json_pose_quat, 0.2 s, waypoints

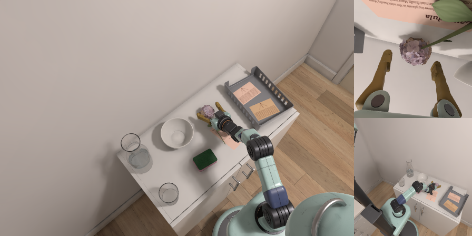R 559 -159 854, 89 -12 -45, 13 99 0, 92. Camera 137 300 1965, 39 -26 -88, -64 -77 -6
{"arm": {"position": [0.559, -0.159, 0.854], "rotation": [0.524, 0.057, 0.849, -0.034], "gripper": 0.092}}

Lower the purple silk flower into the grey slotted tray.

{"arm": {"position": [0.568, -0.159, 0.836]}}
